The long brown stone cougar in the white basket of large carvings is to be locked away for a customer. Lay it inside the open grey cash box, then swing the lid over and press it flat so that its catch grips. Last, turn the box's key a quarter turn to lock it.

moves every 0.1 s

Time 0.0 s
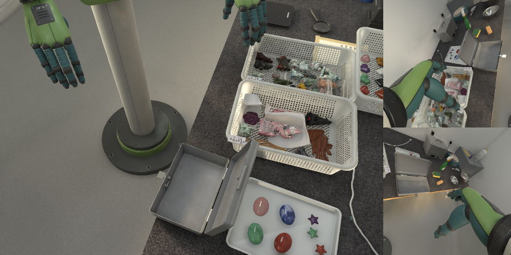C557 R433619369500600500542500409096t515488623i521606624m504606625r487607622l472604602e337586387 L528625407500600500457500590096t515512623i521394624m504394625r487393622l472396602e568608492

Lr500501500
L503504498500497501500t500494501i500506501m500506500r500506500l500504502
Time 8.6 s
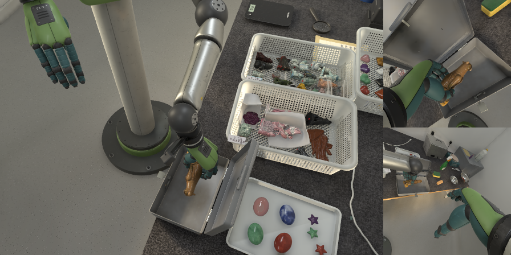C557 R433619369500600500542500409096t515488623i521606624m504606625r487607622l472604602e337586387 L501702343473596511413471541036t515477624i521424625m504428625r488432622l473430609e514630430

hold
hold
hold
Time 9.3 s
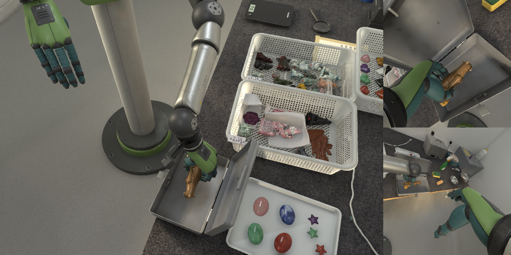C557 R433619369500600500542500409096t515488623i521606624m504606625r487607622l472604602e337586387 L501708343473596511413471541036t515477624i521424625m504428625r488432622l473430609e511633430

L500519502
L501516500
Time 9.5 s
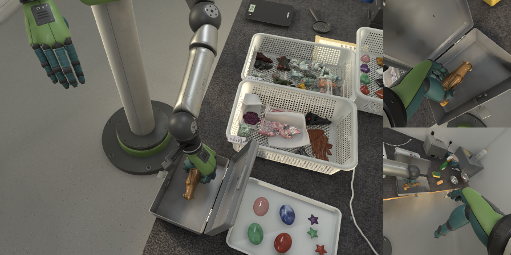C557 R433619369500600500542500409096t515488623i521606624m504606625r487607622l472604602e337586387 L501712344473596511413471541036t515477624i521424625m504428625r488432622l473430609e509635430

L500513500
L500510500
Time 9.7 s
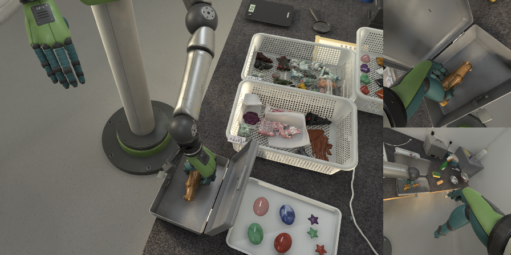C557 R433619369500600500542500409096t515488623i521606624m504606625r487607622l472604602e337586387 L501716344473596511413471541036t515477624i521424625m504428625r488432622l473430609e507635430

L500508500
L500506500
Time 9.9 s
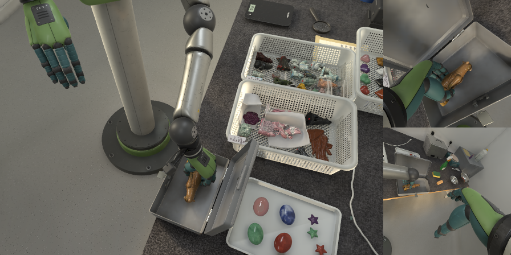C557 R433619369500600500542500409096t515488623i521606624m504606625r487607622l472604602e337586387 L501718344473596511413471541036t515477624i521424625m504428625r488432622l473430609e505636429

hold
hold
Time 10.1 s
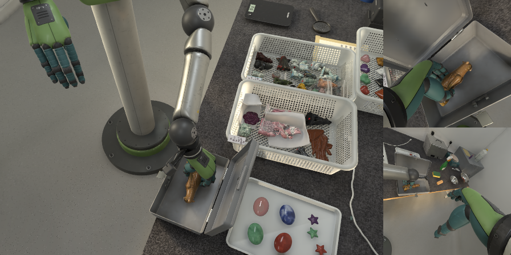C557 R433619369500600500542500409096t515488623i521606624m504606625r487607622l472604602e337586387 L501718344473596511413471541036t515477624i521425625m504428625r488432622l473430609e504636429

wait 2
L499501500t502475492i500514497m500509497
L499500500t500491498i500505499m500503499
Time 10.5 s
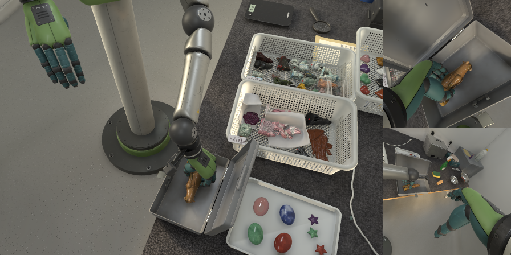C557 R433619369500600500542500409096t515488623i521606624m504606625r487607622l472604602e337586387 L501718344473596511413471541037t515477624i521424625m504428625r488432622l473430609e504636429

Lt500501500i500499500m500499500r500499500l500499500
L500499500t500501500i500499500m500499500r500498500l500498500
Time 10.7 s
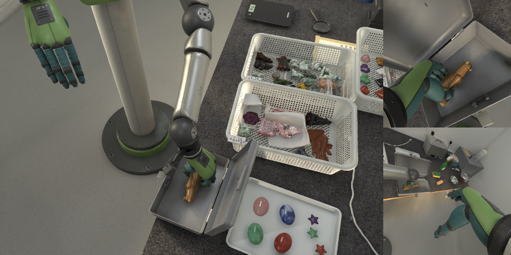C557 R433619369500600500542500409096t515488623i521606624m504606625r487607622l472604602e337586387 L501718344473596511413471541039t515478624i521423625m504426625r488432622l473430609e504636429

Lt500502500i500499500m500499500r500497500l500497500
L500497500t500502500i500498500m500498500r500497500l500497500
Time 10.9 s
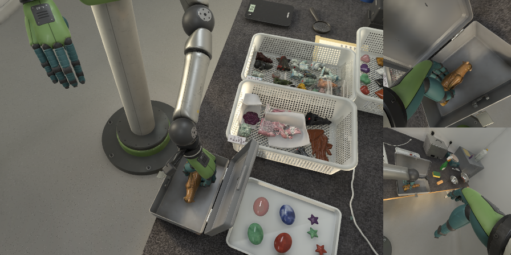C557 R433619369500600500542500409096t515488623i521606624m504606625r487607622l472604602e337586387 L501718344473596511413471541041t515480624i521422625m504425625r488430622l473428609e504636429

L500493500t500504500i500496500m500496500r500496500l500496500e508495500
L501486500t500503500
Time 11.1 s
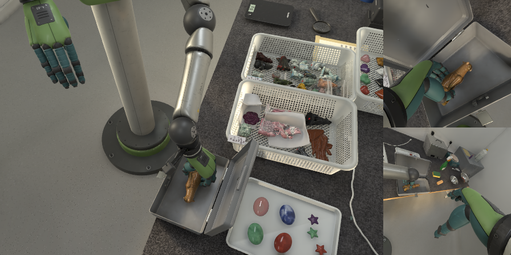C557 R433619369500600500542500409096t515488623i521606624m504606625r487607622l472604602e337586387 L501717344473596511413471541045t515481624i521420625m504423625r488428622l472426609e506635429

L501476500m500499500
L502467500t500503500i500501500m500501500r500497500l500497500
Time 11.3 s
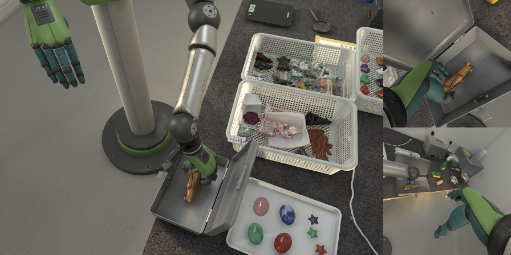C557 R433619369500600500542500409096t515488623i521606624m504606625r487607622l472604602e337586387 L501712344474596511413471541048t515483624i521418625m504422625r488426622l472424609e510634430

L504459499500500499500t500502500i500502500r500496500l500496500
L505454500500501498500t500504500i500499500m500497500r500493500l500493500
